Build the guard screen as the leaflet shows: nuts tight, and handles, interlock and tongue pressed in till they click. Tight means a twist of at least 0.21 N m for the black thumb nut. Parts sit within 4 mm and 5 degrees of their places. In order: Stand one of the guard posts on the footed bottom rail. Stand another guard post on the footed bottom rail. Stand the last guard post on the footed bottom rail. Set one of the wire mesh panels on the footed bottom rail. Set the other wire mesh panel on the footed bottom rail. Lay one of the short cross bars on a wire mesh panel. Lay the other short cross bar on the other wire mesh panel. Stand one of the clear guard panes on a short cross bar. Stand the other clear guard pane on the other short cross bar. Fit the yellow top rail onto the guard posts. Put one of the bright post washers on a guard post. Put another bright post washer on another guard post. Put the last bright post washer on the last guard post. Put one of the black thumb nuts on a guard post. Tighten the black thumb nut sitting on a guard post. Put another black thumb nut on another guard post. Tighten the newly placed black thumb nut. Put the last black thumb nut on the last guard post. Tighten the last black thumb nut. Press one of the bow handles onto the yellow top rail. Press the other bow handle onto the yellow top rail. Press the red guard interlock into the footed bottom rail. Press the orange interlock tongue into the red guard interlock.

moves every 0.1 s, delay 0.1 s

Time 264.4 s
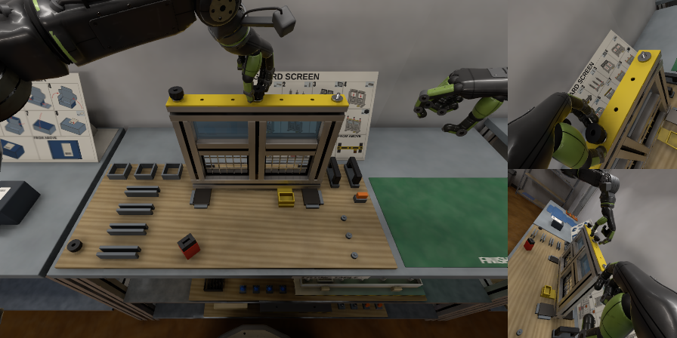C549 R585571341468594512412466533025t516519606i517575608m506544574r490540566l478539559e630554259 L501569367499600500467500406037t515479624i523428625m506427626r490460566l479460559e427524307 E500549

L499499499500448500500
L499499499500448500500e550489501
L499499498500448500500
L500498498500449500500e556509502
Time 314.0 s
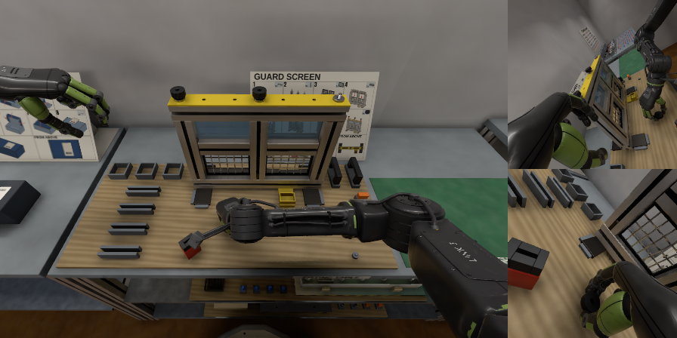C549 R483650327500600500460500592026t515527624i523568625m506568625r490540563l479539557e570594301 L419572341532594512412534468043t515482625i524424625m506425625r490459566l478461560e370544258 E500549

Rr500500497
Rr500500497l500500498
Rr500500497l500500498
hold
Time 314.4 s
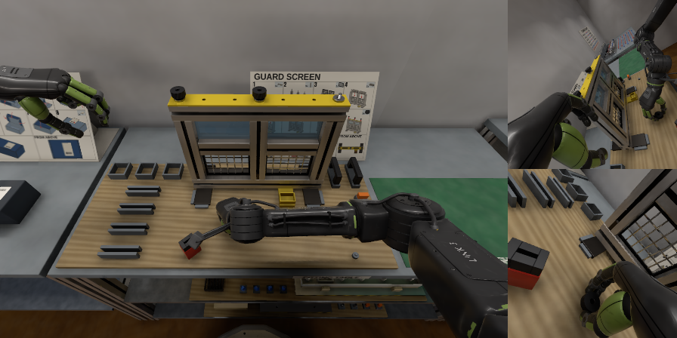C549 R483650327500600500460500592026t515527624i523568625m506568625r490540560l479540554e570594301 L419572341532594512412534468043t515482625i524424625m506425625r490459566l478461560e370544258 E500549

hold
R501490499r500501498l500501498
R502480500500499500500
R508469503500495500500
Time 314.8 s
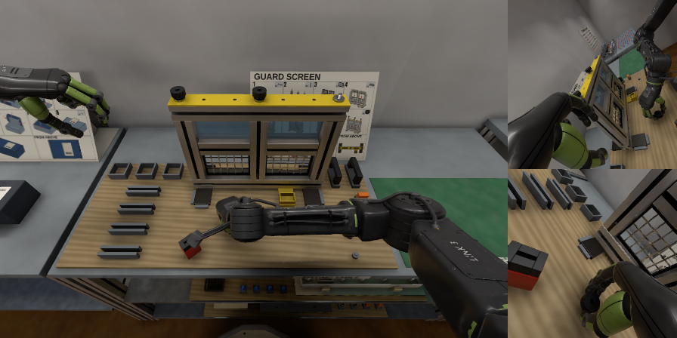C549 R483648327500600500460500592026t515527624i523568625m506568625r490540557l479540552e570594301 L419572341532594512412534468043t515482625i524424625m506425625r490459566l478461560e370544258 E500549

R516463506500491500500r499501499l500501499
R523458508500489500500
R528457509500489500500e533467504
R530457509500488500500r500502499e533465501
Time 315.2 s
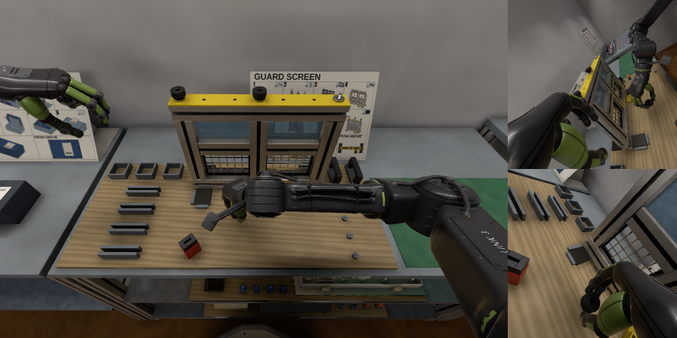C549 R490632330500600500448500585026t515527624i523568625m506568625r490541556l478542551e579585303 L419572341532594512412534468043t515482625i524424625m506425625r490459566l478461560e370544258 E500549

R530458509500488500500e533467497
R531458507500488500500
R532458506500488500500
R532458506500488500500
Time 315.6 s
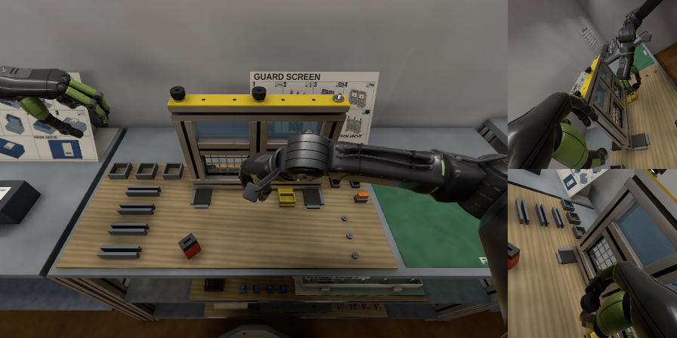C549 R505612335500600500432500573026t515527624i523568625m506568625r490543556l478542551e597568301 L419572341532594512412534468043t515482625i524424625m506425625r490459566l478461560e370544258 E500549

R532458506499489500500
R532458507499489500500
R532459508500488500500
R531460509500488500500
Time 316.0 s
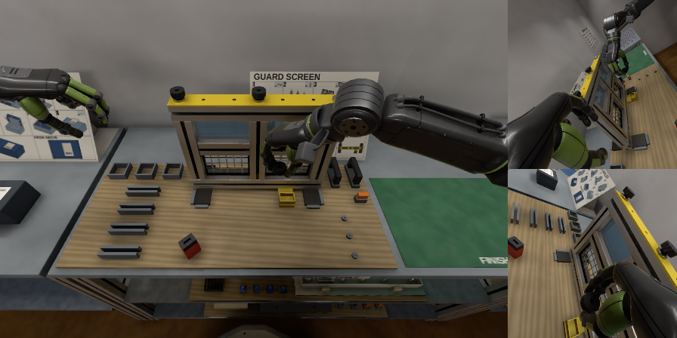C549 R518594338500600500420500561026t515527624i523568625m506568625r490543556l478542551e607558295 L419572341532594512412534468043t515482625i523424625m506425625r490459566l478461560e370544258 E500549

R531460512500488500500
R531460516500490499500
R530462519499493500500
R528464523
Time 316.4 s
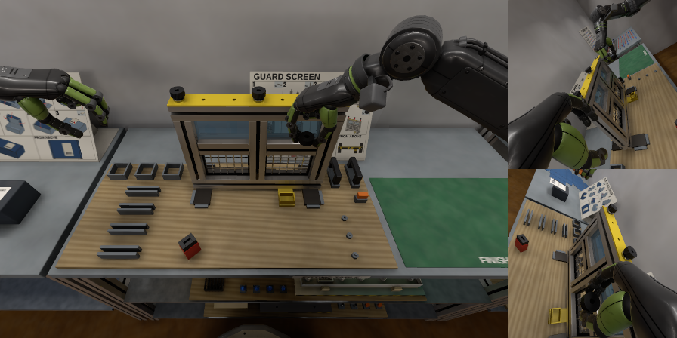C549 R531577345500600500413500549026t515527624i523568625m506568625r490543556l478542551e610552292 L419572341532594512412534468043t515482625i524424625m506425625r490459566l478461560e370544258 E500549

R527465527e494483505
R527468530501500499500
R526471532
R522479531
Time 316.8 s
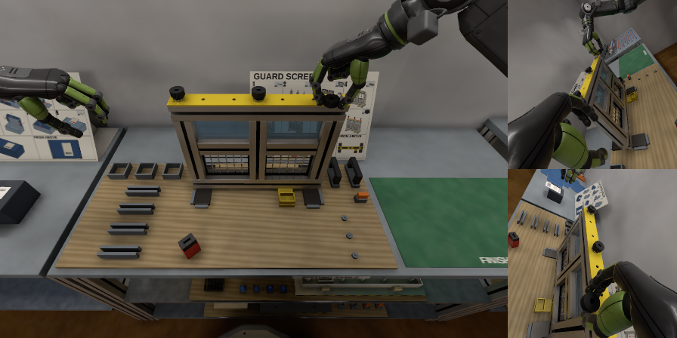C549 R541564356500600500412500548026t515527624i523568625m506568625r490543556l478542551e608547294 L419572341532594512412534468043t515482625i524424625m506425625r490459566l478461560e370544258 E500549

R518488528500500500500
R513501519
R507510509
R503510502
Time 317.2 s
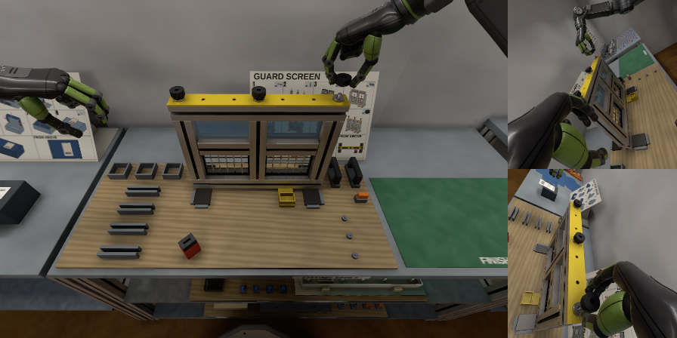C549 R548562367500600499412500548026t515527624i523568625m506568625r490543556l478542551e603544298 L419572341532594512412534468043t515482625i524424625m506425625r490459566l478461560e370544257 E500549

hold
hold
hold
hold
hold
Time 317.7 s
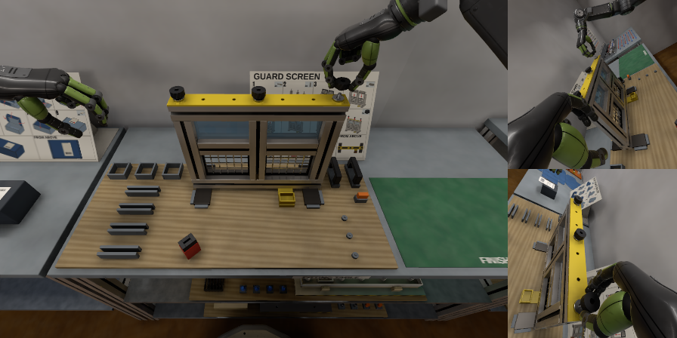C549 R548564367500600500412500548026t515527624i523568625m506568625r490543556l478542551e603545298 L419572341532594512412534468043t515482625i524424625m506425625r490459566l478461560e370544258 E500549

R502502498
R502504498
R502503498
hold
hold
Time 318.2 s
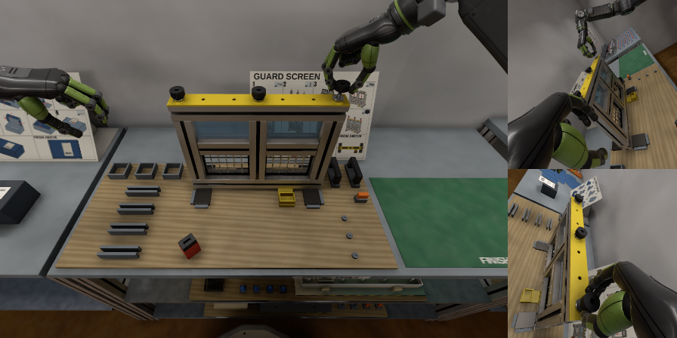C549 R548565367500600500412500548026t515527624i523568625m506568625r490543556l478542551e604546298 L419572341532594512412534468043t515482625i524424625m506425625r490459566l478461560e369544258 E500549

hold
hold
hold
R501499498
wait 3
R501501498
R501503498
R501504499
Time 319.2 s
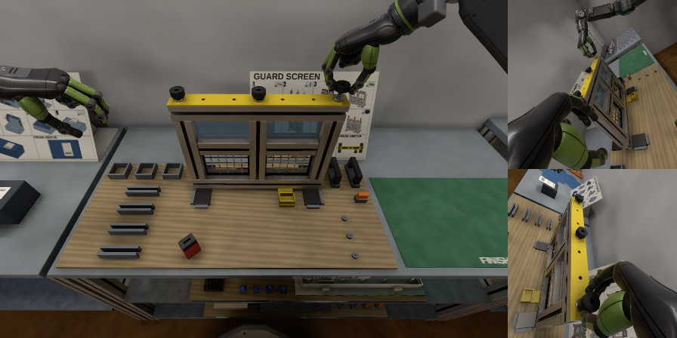C549 R548565367500600500412500548026t515527624i523568625m506568625r490543556l478542551e604546297 L419572341532594512412534468043t515482625i524424625m506425625r490459566l478461560e370544258 E500549

R501504499
R501504499
R501504499
hold
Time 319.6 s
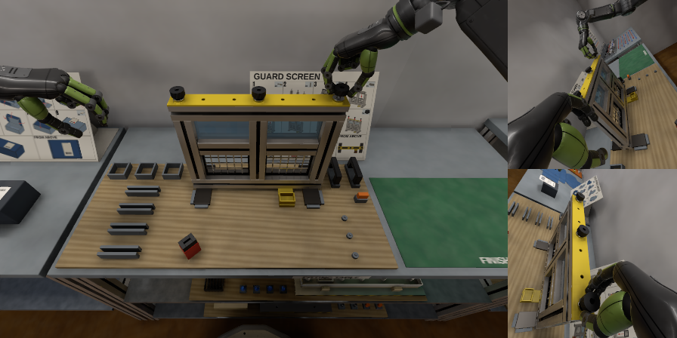C549 R548567367500600500412500548026t515527624i523568625m506568625r490543556l478542551e604547297 L419572341532594512412534468043t515482625i524424625m506425625r490459566l478461560e370544258 E500549

hold
R500500499
R499500500500504500500t500511497i500494498m499495499
R499500499500521500500
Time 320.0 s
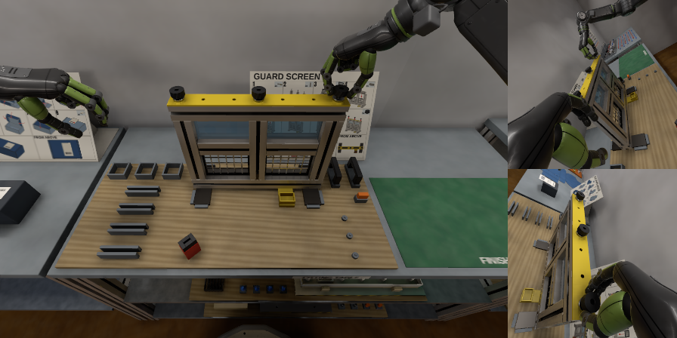C549 R548568367500600500413500550025t515527624i523567625m506567625r490543556l478542551e604548297 L419572341532594512412534468043t515482625i524424625m506425625r490459566l478461560e369544258 E500549

R500500499500539500500t501512497m500496500e513492489
R501499499500547500500t502513497
R501499499500549500500
R500500499500549500500
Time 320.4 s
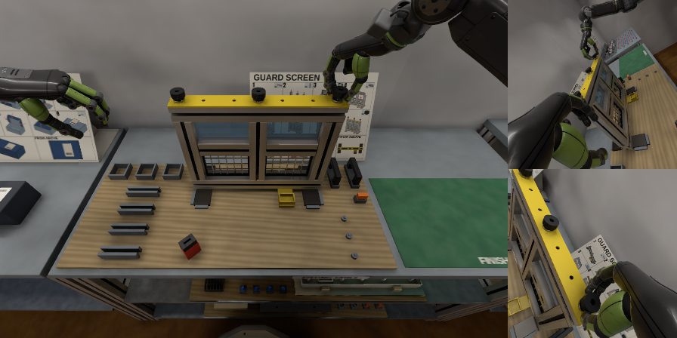C549 R548569367500600499452501588025t513527624i524567625m506568626r490543556l478542551e608546294 L419573341532594512412534468043t515482625i524424625m506425625r490459566l478461560e369544258 E500549

R500500500500549500500
R501500500500550501500t503512497m499495498e479484514
R501500499500550501500
R501500499499550500500
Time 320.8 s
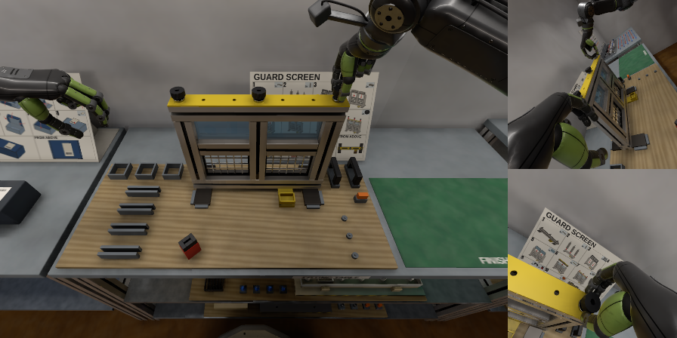C549 R548568367500600500523500597025t514527624i524567625m506568625r490543556l478542551e604539297 L419572341532594512412534468043t515482625i524424625m506425625r490459566l478461560e370543258 E500549

R501500500499550500500e461485521
R500501499499550500500e459472515
R501501498499549500500e456464510
R501501498499549499500e450466508
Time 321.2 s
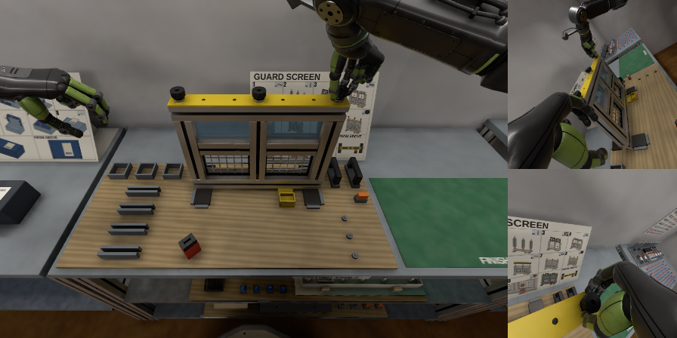C549 R548568367500600500587500549025t514527624i524567625m506568625r490543556l478542551e584527305 L419572341532594512412534468043t515482625i524424625m506425625r490459566l478461560e370544258 E500549

R501501498499550500500e447474507
R502501499499548500500e448485506
R502501498499544500500t503510498i499495499e448493506
R501500498499530500500t501505499i499498500m500498500e461498503
